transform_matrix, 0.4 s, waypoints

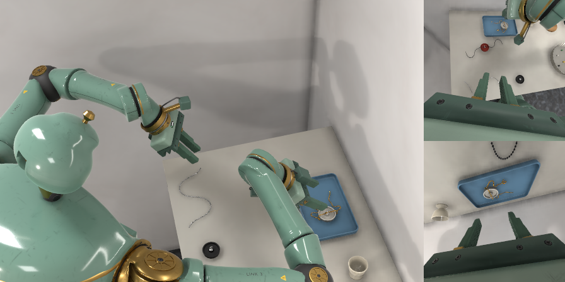R 570 -353 908, 50 -49 -72, 72 70 2, 60. L 466 -68 1004, 25 -51 -82, -90 -44 0, 24. Camera -287 -709 2184, 52 40 -76, 55 -83 -7
right matrix: -0.493 0.715 0.496 0.570 0.521 0.699 -0.491 -0.353 -0.697 0.016 -0.717 0.908; gripper: 0.060
left matrix: 0.363 -0.898 0.250 0.466 -0.736 -0.441 -0.514 -0.068 0.571 0.002 -0.821 1.004; gripper: 0.024

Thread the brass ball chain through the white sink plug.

right matrix: -0.493 0.718 0.491 0.564 0.522 0.696 -0.493 -0.346 -0.696 0.013 -0.718 0.926
left matrix: 0.363 -0.898 0.251 0.466 -0.736 -0.441 -0.513 -0.068 0.571 0.002 -0.821 1.004
